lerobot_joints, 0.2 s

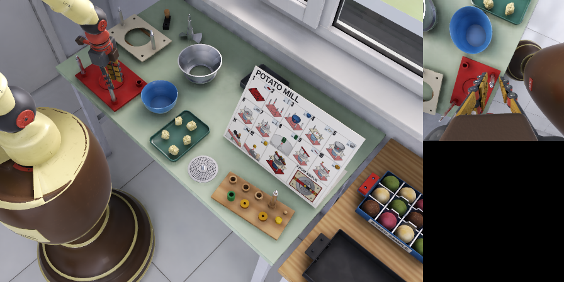R joints 15 -10 38 123 1 28 74, 369 -88 166, 2 0 -100, -100 2 -2, 29. Torso joints 184. Base. Camera -400 -725 1254, 50 17 -85, 33 -94 0
{"j1.pos": 15.4, "j2.pos": -10.2, "j3.pos": 38.0, "j4.pos": 122.5, "j5.pos": 1.5, "j6.pos": 28.4, "j7.pos": 74.3, "grip.pos": 22, "t1.pos": 183.8, "forward.pos": 0.0, "left.pos": 0.0, "turn_left.pos": 0.0}

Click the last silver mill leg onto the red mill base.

{"j1.pos": 25.3, "j2.pos": -10.2, "j3.pos": 38.0, "j4.pos": 122.3, "j5.pos": 1.5, "j6.pos": 28.7, "j7.pos": 57.8, "grip.pos": 27, "t1.pos": 183.7, "forward.pos": 0.2, "left.pos": 0.2, "turn_left.pos": 0.0}
